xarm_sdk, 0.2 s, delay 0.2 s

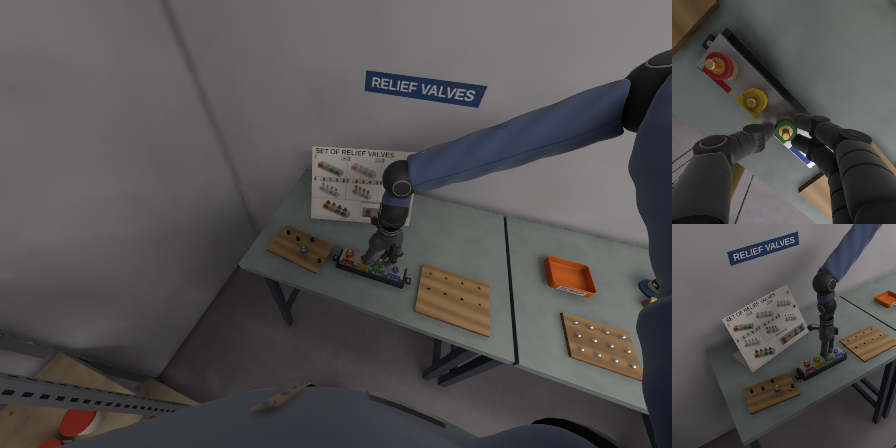R 600 -92 77, 1 0 -100, 48 -88 0, 20, tips 0 -22 176, 15 20 178, -15 21 178. Base. Camera 134 4 822, 63 8 -77, 12 -99 0
arm.set_servo_cartesian([599.6, -92.1, 77.2, -180.0, -0.6, 28.4])
arm.set_gripper_position(111)
arm.move_thumb(0.0, -22.0, 176.4)
arm.move_index(15.2, 20.3, 177.9)
arm.move_middle(-15.2, 20.5, 178.0)
base.move(0.0, 0.0, 0.0)

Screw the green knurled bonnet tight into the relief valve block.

arm.set_servo_cartesian([600.4, -92.1, 77.3, -179.8, -0.4, -17.3])
arm.set_gripper_position(27)
arm.move_thumb(0.0, -12.5, 173.4)
arm.move_index(15.2, 14.3, 175.9)
arm.move_middle(-15.2, 14.3, 175.8)
